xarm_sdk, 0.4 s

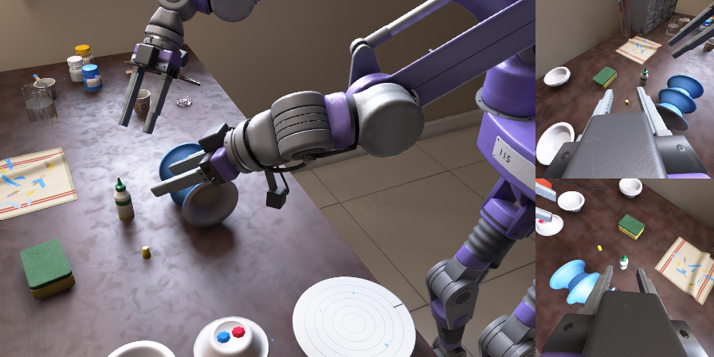R 749 -317 173, 51 41 -75, 63 -78 0, 44. L 741 -114 187, 61 -57 -55, -68 -73 0, 44. Camera 848 476 630, -33 -73 -60, -91 41 1
right.set_servo_cartesian([749.1, -317.2, 173.0, 179.9, -41.1, 39.1])
right.set_gripper_position(467)
left.set_servo_cartesian([741.2, -113.5, 187.3, 180.0, -56.8, -42.9])
left.set_gripper_position(470)

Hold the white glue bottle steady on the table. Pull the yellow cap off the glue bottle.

right.set_servo_cartesian([746.2, -319.4, 186.4, 180.0, -41.2, 39.1])
left.set_servo_cartesian([742.0, -113.1, 187.5, 179.9, -56.8, -43.0])
